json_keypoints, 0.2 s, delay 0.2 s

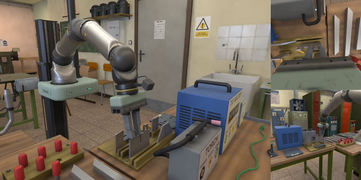R 769 -182 99, 21 -1 -98, -2 -100 0, 22. Camera 1088 -561 354, -62 75 -24, 77 64 1
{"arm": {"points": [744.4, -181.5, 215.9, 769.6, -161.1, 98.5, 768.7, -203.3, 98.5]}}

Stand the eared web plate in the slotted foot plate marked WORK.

{"arm": {"points": [735.3, -172.9, 243.4, 760.2, -163.4, 125.9, 759.8, -183.4, 125.9]}}
